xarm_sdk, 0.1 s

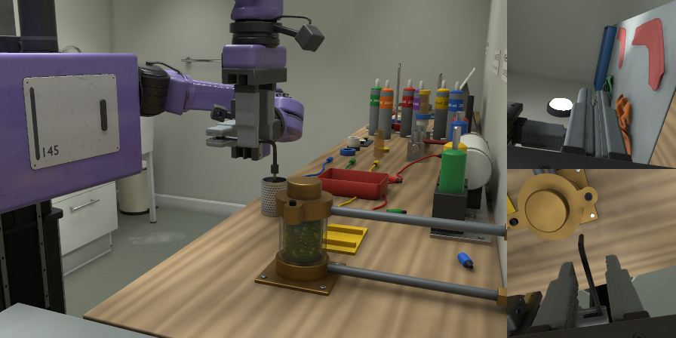R 491 -6 211, 0 0 -100, 0 -100 0, 30. L 426 -1 204, 0 -100 -1, 0 1 -100, 4. Base. Camera 833 -613 323, -48 85 -22, 87 50 0
right.set_servo_cartesian([490.7, -5.6, 211.0, 180.0, -0.1, 0.0])
right.set_gripper_position(273)
left.set_servo_cartesian([425.6, -1.1, 203.9, -90.5, -0.1, -179.7])
left.set_gripper_position(38)
base.move(0.0, 0.0, 0.0)

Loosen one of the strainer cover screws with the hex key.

right.set_gripper_position(2)
left.set_servo_cartesian([425.7, -1.2, 203.8, -90.5, -0.1, -179.7])
left.set_gripper_position(0)
base.move(0.1, 0.0, 0.0)
